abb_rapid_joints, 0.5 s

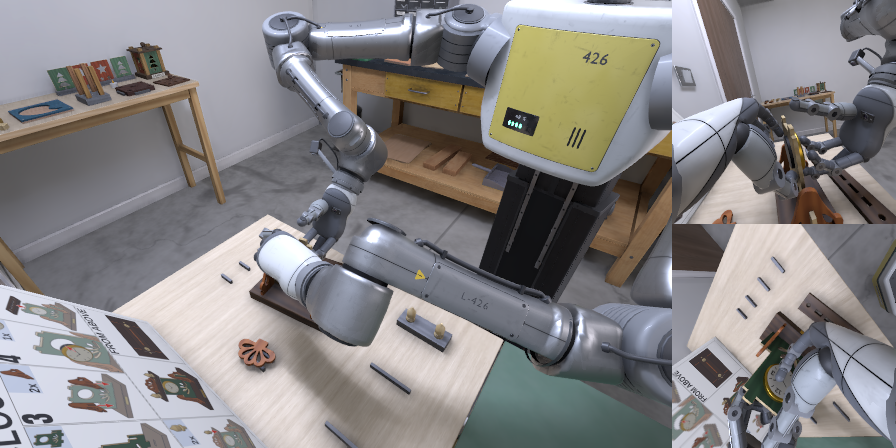R joints 73 63 -86 129 -153 65 75, 594 -171 116, 93 34 -11, -4 -21 -98, 83, tips 6 -29 125, 22 43 123, 7 97 136, -11 47 122. L joints 51 19 -41 87 94 -50 -16, 619 -154 121, -29 -58 -76, -37 80 -47, 39, tips 13 -12 128, 17 -89 130, 7 -47 80, -11 -44 71. Torso joints 744. Base. Camera 817 249 539, -47 -63 -61, -79 62 -2
T_ROB_R: MoveAbsJ [72.6,63.2,-86.1,129.0,-152.6,64.9,75.3], vmax, fine, tool0;
T_ROB_R: g_MoveTo 82.6;
T_ROB_R: Set_thumb [6.4,-29.1,124.6];
T_ROB_R: Set_index [21.5,42.6,123.1];
T_ROB_R: Set_middle [6.8,96.7,135.7];
T_ROB_R: Set_ring [-11.3,46.7,121.8];
T_ROB_L: MoveAbsJ [51.5,18.7,-41.1,86.5,93.9,-50.4,-15.9], vmax, fine, tool0;
T_ROB_L: g_MoveTo 39.3;
T_ROB_L: Set_thumb [12.8,-12.2,128.4];
T_ROB_L: Set_index [16.5,-88.7,130.2];
T_ROB_L: Set_middle [6.8,-46.9,80.2];
T_ROB_L: Set_ring [-10.9,-43.7,71.4];
Set_torso [743.5];
Set_base [0.0,0.0,0.0];

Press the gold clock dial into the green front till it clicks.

T_ROB_R: MoveAbsJ [72.3,64.8,-87.0,132.3,-154.1,66.2,77.0], vmax, fine, tool0;
T_ROB_R: g_MoveTo 82.7;
T_ROB_R: Set_thumb [5.8,-32.3,122.7];
T_ROB_R: Set_index [21.8,43.3,123.4];
T_ROB_R: Set_middle [6.8,97.4,136.3];
T_ROB_R: Set_ring [-11.4,46.9,121.1];
T_ROB_L: MoveAbsJ [51.4,18.7,-41.1,86.5,93.9,-50.4,-16.0], vmax, fine, tool0;
T_ROB_L: g_MoveTo 39.2;
T_ROB_L: Set_thumb [12.9,-12.8,128.4];
T_ROB_L: Set_index [16.5,-88.9,130.2];
T_ROB_L: Set_middle [6.8,-46.9,80.3];
T_ROB_L: Set_ring [-10.9,-43.8,71.6];
Set_base [0.1,0.1,0.0];
